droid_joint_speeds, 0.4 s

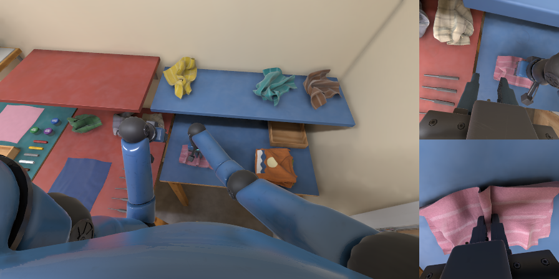R joints -37 33 46 0 -79 39, 505 107 814, 0 0 -100, -3 -100 0, 11. L joints 7 -2 137 3 -107 -5, 455 249 1051, 46 0 -89, 1 -100 0, 34. Torso joints 753. Base. Camera 96 7 1664, 51 6 -86, 11 -99 0

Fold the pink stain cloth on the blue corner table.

[-0.02, -0.16, 0.45, 0.00, -0.28, 0.04, 0.94, 0.00, -0.01, 0.01, 0.00, 0.00, 0.00, 0.64, 0.001, 0.000, 0.000, 0.000]
